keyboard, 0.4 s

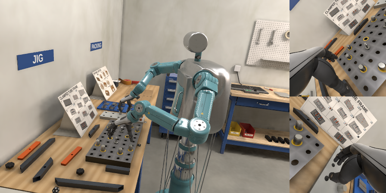R -97 638 1585, 0 100 0, -99 0 12, 34, tips 15 23 124, 24 71 125, 7 71 125. L -71 565 1029, 0 100 0, 96 0 -29, 96, tips 15 12 123, 21 -106 124, 4 -106 125. Base. Camera 733, 3 30 95, 100 -10 0

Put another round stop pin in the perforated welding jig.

R> a31 f13 w70
